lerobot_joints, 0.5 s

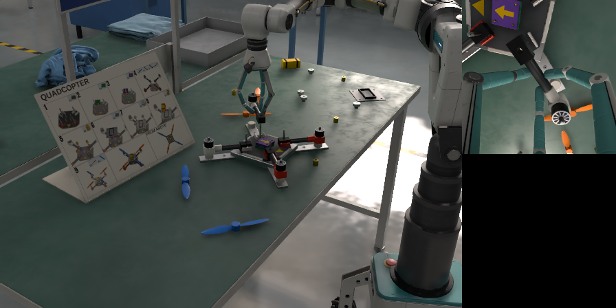R joints 100 42 -96 114 94 -88 115, 552 -136 95, -3 -1 -100, 73 -68 -1, 23, tips 0 -20 199, 13 7 197, -16 11 199. Torso joints 295. Base. Camera 424 1435 817, 12 -87 -49, -99 -13 0
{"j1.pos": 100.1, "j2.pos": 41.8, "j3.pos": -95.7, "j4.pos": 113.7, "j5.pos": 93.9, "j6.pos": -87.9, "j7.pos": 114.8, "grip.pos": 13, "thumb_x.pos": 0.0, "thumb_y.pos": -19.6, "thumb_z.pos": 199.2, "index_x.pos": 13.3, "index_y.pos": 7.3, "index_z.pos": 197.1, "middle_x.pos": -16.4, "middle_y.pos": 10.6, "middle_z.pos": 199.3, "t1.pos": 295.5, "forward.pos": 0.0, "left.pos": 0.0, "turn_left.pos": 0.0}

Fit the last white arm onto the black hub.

{"j1.pos": 99.2, "j2.pos": 41.5, "j3.pos": -96.2, "j4.pos": 113.3, "j5.pos": 93.2, "j6.pos": -87.5, "j7.pos": 114.7, "grip.pos": 5, "thumb_x.pos": 0.0, "thumb_y.pos": -17.3, "thumb_z.pos": 198.5, "index_x.pos": 4.3, "index_y.pos": 2.3, "index_z.pos": 193.5, "middle_x.pos": -11.3, "middle_y.pos": 11.3, "middle_z.pos": 198.0, "t1.pos": 295.5, "forward.pos": 0.0, "left.pos": 0.1, "turn_left.pos": 0.0}
